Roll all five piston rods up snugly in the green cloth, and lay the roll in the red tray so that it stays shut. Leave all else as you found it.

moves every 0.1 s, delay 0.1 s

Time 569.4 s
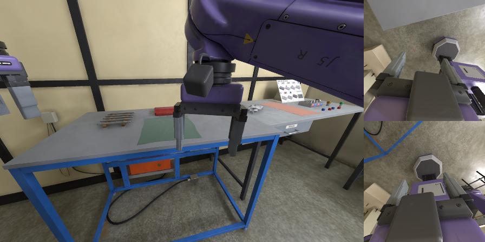C523 R514539303500600500598500482094e569519250 L399527321500600500598500482094e438515261 E510522

hold
R500499500 L500499500
R500495500e500496500 L500495500e500496500
R500490500e500490500 L500490500e500490500
R500484500e501484500 L500484500e501484500
R500479500e501478500 L500478500e501478500
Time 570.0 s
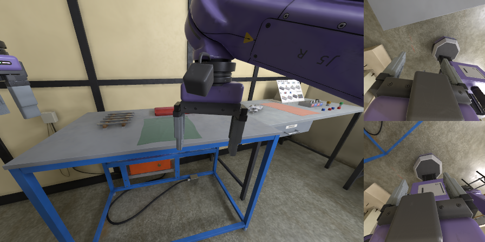C523 R514538303500600500598500482094e569519250 L399526321500600500598500482094e438515261 E510522

R500473500e500474500 L500473500e499474500
R500467500e497471499 L500467500e496472500
R500465500e496470499 L500465500e494471500
R500465499e496469498 L500465500e495471501
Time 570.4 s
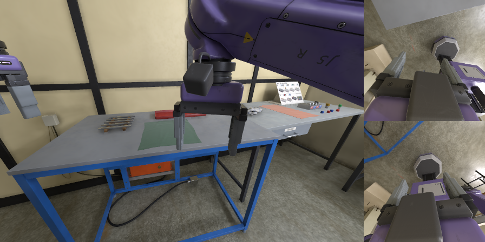C523 R514538303500600500598500482094e568519250 L399526322500600500598500482094e438515262 E510522

R500468499e498470499 L500467500e497471500
R500469500e499470499 L500469500e499471500
R500471500e501471500 L501471500e501470500
R500471500e500470500 L500471500e501470500
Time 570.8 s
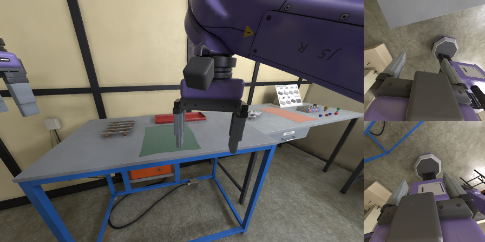C523 R514537303500600500598500482094e567519250 L399525322500600500598500482094e436515262 E510522

R500470500e500470500 L500470500e500470500
R501470500e501470500 L500470500e500470500
R500469500e500470500 L500469500e499470500
R500471500e501470500 L500470500e501470500
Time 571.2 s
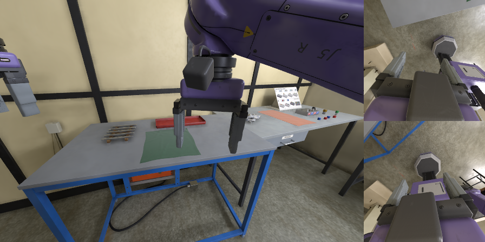C523 R514537303500600500598500482094e567519250 L399525322500600500598500482094e437515262 E510522

R500470500e500470500 L500469500e500470500
R500471500e501470500 L500471500e501470500
R500470500e500470500 L500470500e500470500
R500470500e500470500 L500470500e500470500
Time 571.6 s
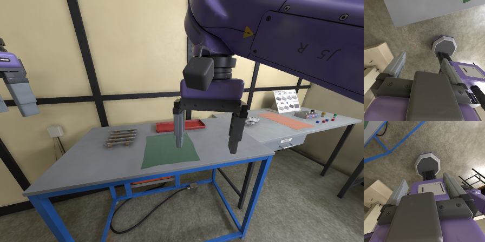C523 R514537303500600500598500482094e567519250 L399525322500600500598500482094e437515262 E510522

R500469500e500470500 L500469499e500470500
R500469500e500470500 L500469500e500470500
R500470500e501470500 L500470500e501470500
R500470500e501470500 L501470500e500470500
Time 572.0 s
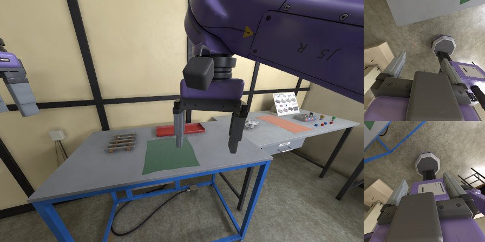C523 R514537303500600500598500481094e567519250 L399525321500600500598500482094e437515262 E510522

R501470500e500470500 L501470500e500470500
R501471500e501470500 L501470500e500470499
R500470500e500470500 L500470500e500470500
R500470499e500470500 L500470500e500470500
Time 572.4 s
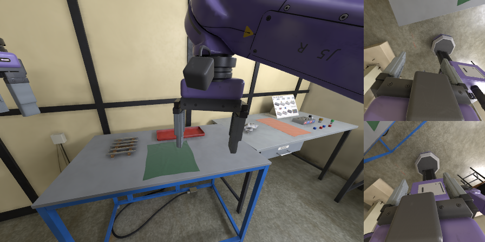C523 R514537303500600500598500482094e567519250 L399525322500600500598500482094e437515262 E510522

R500472500e501470500 L500472500e502470500
R500476500e504471501 L500475500e506470499
R500481500e505476501 L500481500e507474499
R501487500e504483501 L500487499e505482499
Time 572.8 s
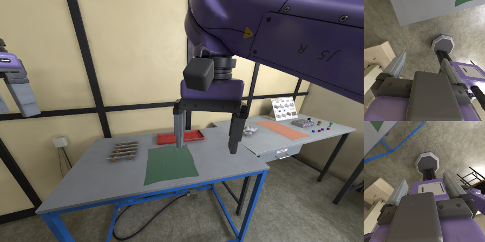C523 R514537303500600500598500481094e568519250 L399525322500600500598500482094e437515262 E510522

hold
hold
hold
L500499500
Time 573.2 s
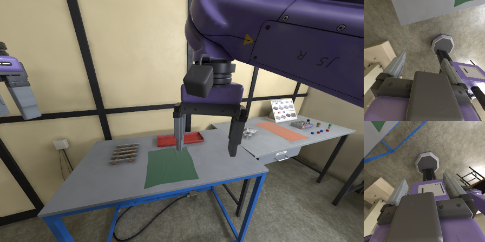C523 R514539303500600500598500481094e569519250 L399527321500600500598500482094e438515261 E510522

hold
hold
hold
E499506
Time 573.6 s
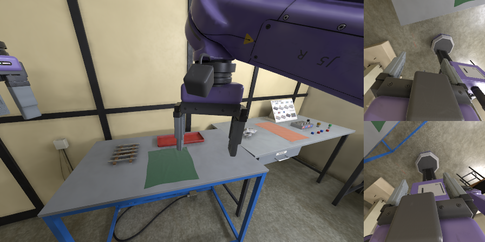C523 R514539303500600500598500482094e569519250 L399527321500600500598500482094e438515261 E510522

E497527
E495557
E492583
E491592
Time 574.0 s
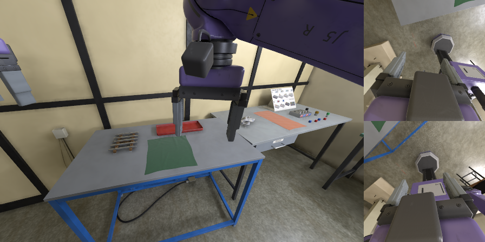C530 R513536303500600500599500483094e568516252 L398524321500600500599500483094e438512261 E510530

E493578
hold
hold
hold
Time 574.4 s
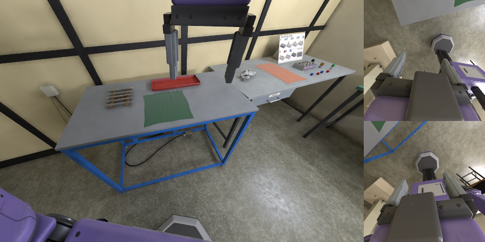C547 R511529306500600500599500486094e568510256 L395517320500600500599500486094e437505262 E508547

hold
hold
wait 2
B500500498
B500500489
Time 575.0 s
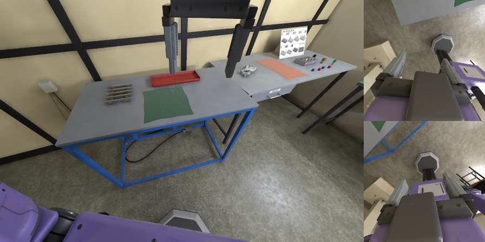C548 R511529306500600500599500486094e568509256 L395517320500600500599500486094e437505262 E508548

B500500481
B500500481
B502500491
B510500499
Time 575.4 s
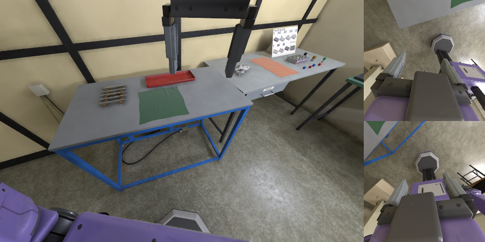C548 R511529306500600500599500486094e567509257 L395516320500600500599500486094e436505262 E508548

B522500502
B535500501
B546500501
R502502507 B555500501
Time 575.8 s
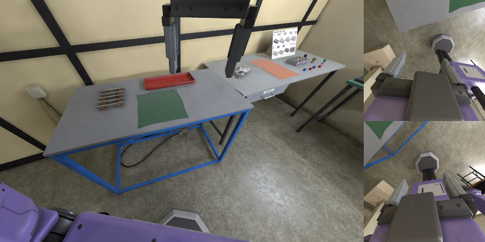C548 R511528307500600501599500486094e568510256 L395516320500600501599500486094e437505261 E508548

B561500501
B566500501
B568500501
B568500501
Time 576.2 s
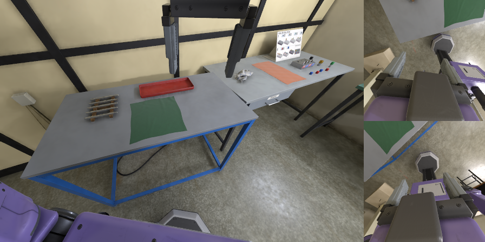C548 R510529306500600500599500486094e567509253 L395516320500600500599500486094e436505259 E508548

B565500501
B560500501
B552500500
B543500500
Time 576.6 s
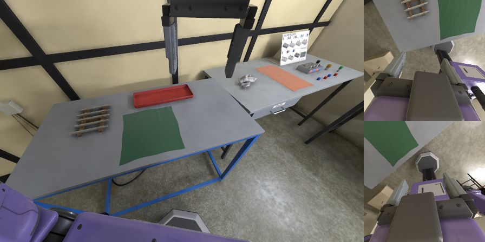C549 R510529306500600500599500486094e567509253 L395517320500600500599500486094e436505258 E508548

B531500500
B519500500
B507500502
B502500511
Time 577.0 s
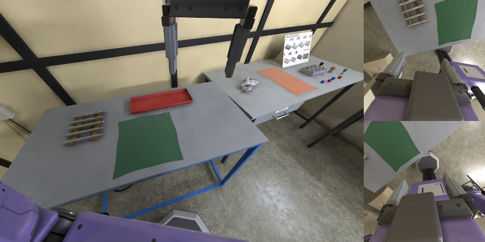C549 R510529306500600500599500486094e567509255 L395517320500600500599500486094e437505260 E508548

B503500526
B506500542
R498501503 L498501502 B508500556
L497502503 B509501566
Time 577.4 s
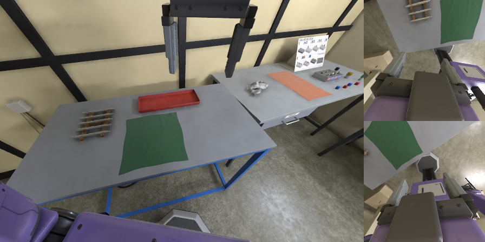C548 R510528306500600500599500486094e568509255 L395516320500600500599500486094e437505264 E508548

B510501573
B510501574
R499499497 B509501572
B509501565
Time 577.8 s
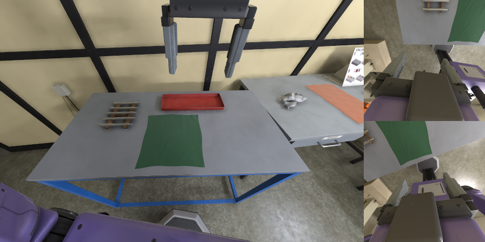C548 R510529306500600500599500486094e569509254 L394517320500600500599500486094e438505263 E508548

B508501555
B506500542
L502500501 B503500527
hold
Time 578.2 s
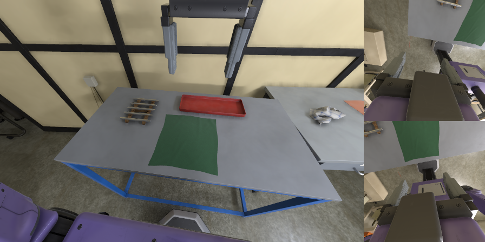C548 R510529306500600500599500486094e568509255 L394517320500600500599500486094e437505262 E508548

R502499498 L503499499
hold
hold
hold
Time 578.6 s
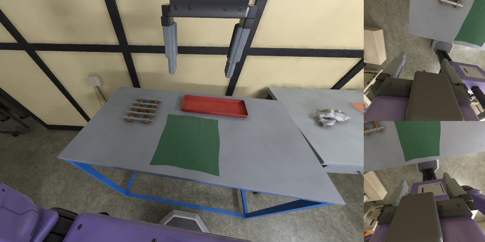C548 R510529306500600500599500486094e567509257 L395516320500600500599500486094e437505262 E508548

hold
hold
hold
hold
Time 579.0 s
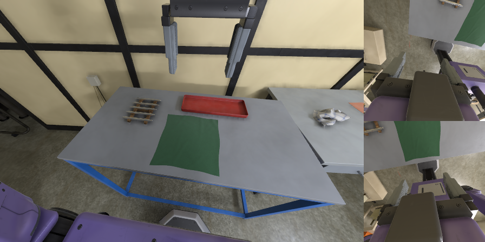C548 R510529306500600500599500486094e568509256 L395517320500600500599500486094e437505262 E508548

hold
hold
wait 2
L500501500
L501504503498501500500
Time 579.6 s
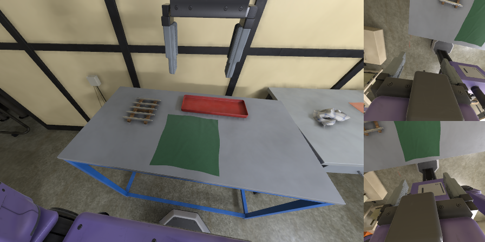C548 R510529306500600500599500486094e568509256 L395517320500600500599500486094e437505262 E508548

L502511508496502500500
L504521514493504499500e495503511
L506531521490506499500e492505515
L508542526487508498500e489507519
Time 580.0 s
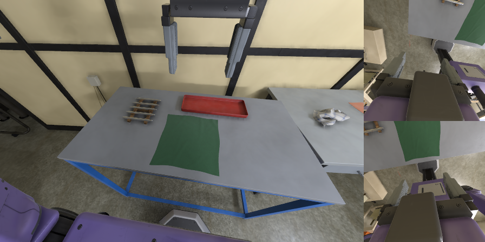C548 R510529306500600500599500486094e567509257 L395519322500600497599499484094e437506264 E508548

L511552530484511498500e488510525
L514561532482513498500e487513529
L518570533480516498500e486516532
L521578533479519498500e484519535
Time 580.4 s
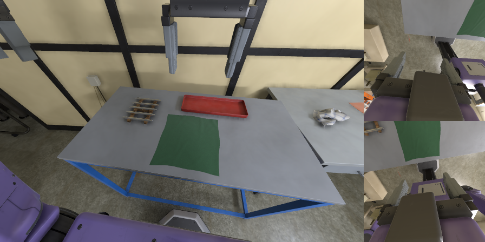C548 R510528306500600500599500486094e568509256 L398533330501598481597494475094e433508270 E508548

L525584531478522497500e482523537
L529588528479526496500e480526538
L533589524480529495500e479530538
L536589520483532493500e477534536
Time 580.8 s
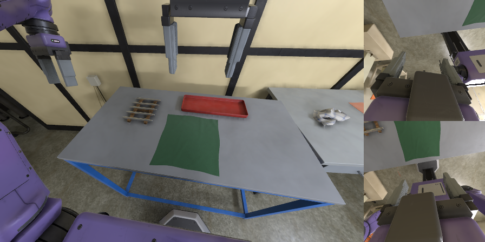C548 R510529306500600500599500486094e568509256 L405558340497591459589484457094e428515282 E508548

L539587517485534491500e476537534
L541583514488535489500e475540532
L542577512492535487500e474542529
L542570510496535485500e472543524
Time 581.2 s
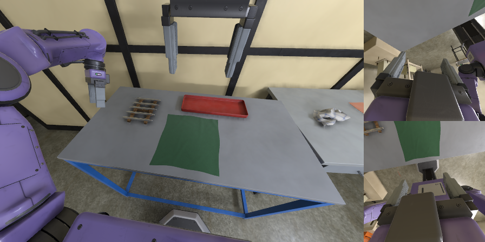C548 R510529306500600500599500486094e568509256 L416585346487583446568468434094e422525293 E508548

L542562510500533484500e471544520
L540553511504531483500e471544516
L537543513508529482500e471543512
L533534516511526482500e471542507
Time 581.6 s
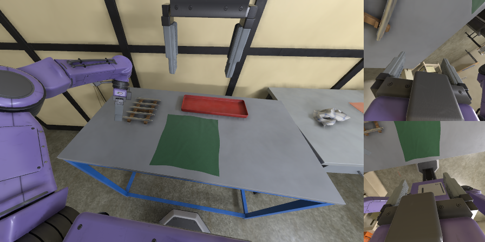C548 R510529306500600500599500486094e568509256 L429606349480583449535457417094e414539300 E508548

L528525519514523482500e471540503
L522516521516519483500e473537501
L516509523517515485500e474534497
L509502524518512487500e476532496
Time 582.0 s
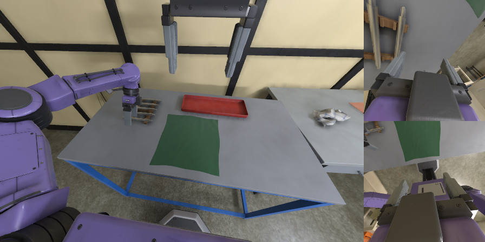C548 R510528306500600500599500486094e567509256 L438615354485592464504464407094e406551302 E508548

L504497524518510489500e478528494
L499494524517507491500e480524492
L496491522516505492500e482519491
L493491519514504494500e485516492
